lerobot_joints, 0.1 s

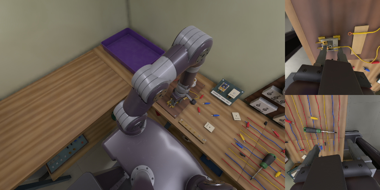R joints 40 9 31 95 0 45 42, 348 -429 172, 1 0 -100, -99 -13 -1, 94. L joints -9 33 20 114 12 13 71, 383 127 25, -1 -5 -100, 96 -27 1, 37. Torso joints 695. Base. Camera -13 45 739, 34 34 -88, 71 -70 0
{"right_j1.pos": 40.0, "right_j2.pos": 9.1, "right_j3.pos": 30.8, "right_j4.pos": 94.6, "right_j5.pos": 0.4, "right_j6.pos": 44.9, "right_j7.pos": 42.3, "right_grip.pos": 100, "left_j1.pos": -8.9, "left_j2.pos": 33.0, "left_j3.pos": 20.0, "left_j4.pos": 114.3, "left_j5.pos": 12.1, "left_j6.pos": 12.8, "left_j7.pos": 71.1, "left_grip.pos": 40, "t1.pos": 695.4, "forward.pos": 0.0, "left.pos": 0.0, "turn_left.pos": 0.0}

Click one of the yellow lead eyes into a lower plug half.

{"right_j1.pos": 40.1, "right_j2.pos": 9.1, "right_j3.pos": 30.8, "right_j4.pos": 94.7, "right_j5.pos": 0.4, "right_j6.pos": 44.7, "right_j7.pos": 42.2, "right_grip.pos": 100, "left_j1.pos": -8.9, "left_j2.pos": 32.5, "left_j3.pos": 20.4, "left_j4.pos": 114.4, "left_j5.pos": 14.1, "left_j6.pos": 13.1, "left_j7.pos": 69.3, "left_grip.pos": 40, "t1.pos": 695.2, "forward.pos": 0.0, "left.pos": 0.1, "turn_left.pos": 0.0}
